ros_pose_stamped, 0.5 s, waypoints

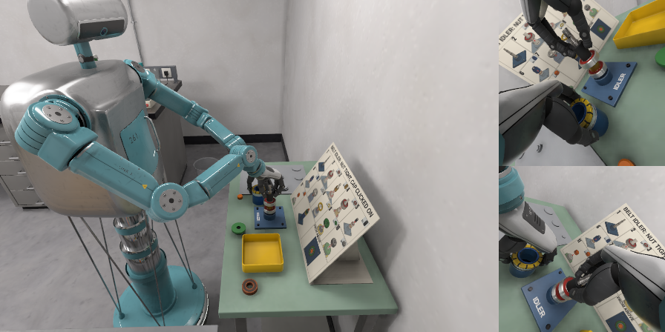R 547 0 944, 0 0 -100, 92 39 0, 23, tips 15 27 124, 22 65 126, 4 64 125. L 511 107 864, 0 0 -100, -92 39 0, 54, tips 15 -11 125, 21 -80 126, 4 -80 126. Base. Camera 482 -778 1552, -1 85 -53, 100 -1 -3
right_pose: {position: {x: 0.5470, y: -0.0002, z: 0.9437}, orientation: {x: -0.553, y: -0.833, z: 0.001, w: 0.001}}
right_gripper: {position: 0.0226}
right_thumb: {thumb_x: 0.0147, thumb_y: 0.0268, thumb_z: 0.1245}
right_index: {index_x: 0.0219, index_y: 0.0651, index_z: 0.1257}
right_middle: {middle_x: 0.0038, middle_y: 0.0637, middle_z: 0.1252}
left_pose: {position: {x: 0.5110, y: 0.1067, z: 0.8643}, orientation: {x: -0.552, y: 0.834, z: 0.000, w: 0.002}}
left_gripper: {position: 0.0536}
left_thumb: {thumb_x: 0.0148, thumb_y: -0.0115, thumb_z: 0.1248}
left_index: {index_x: 0.0213, index_y: -0.0803, index_z: 0.1260}
left_middle: {middle_x: 0.0042, middle_y: -0.0798, middle_z: 0.1256}
base: {forward: 0.0000, left: 0.0000, turn_left: 0.000}

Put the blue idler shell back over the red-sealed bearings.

right_pose: {position: {x: 0.5403, y: -0.0041, z: 1.0104}, orientation: {x: -0.553, y: -0.833, z: 0.000, w: 0.000}}
right_gripper: {position: 0.0701}
right_thumb: {thumb_x: 0.0151, thumb_y: 0.0039, thumb_z: 0.1246}
right_index: {index_x: 0.0209, index_y: 0.0897, index_z: 0.1258}
right_middle: {middle_x: 0.0038, middle_y: 0.0898, middle_z: 0.1252}
left_pose: {position: {x: 0.5106, y: 0.1062, z: 0.8904}, orientation: {x: -0.552, y: 0.834, z: 0.000, w: 0.002}}
left_gripper: {position: 0.0370}
left_thumb: {thumb_x: 0.0160, thumb_y: -0.0308, thumb_z: 0.1218}
left_index: {index_x: 0.0203, index_y: -0.0682, index_z: 0.1239}
left_middle: {middle_x: 0.0041, middle_y: -0.0722, middle_z: 0.1237}
base: {forward: -0.0001, left: 0.0002, turn_left: 0.000}
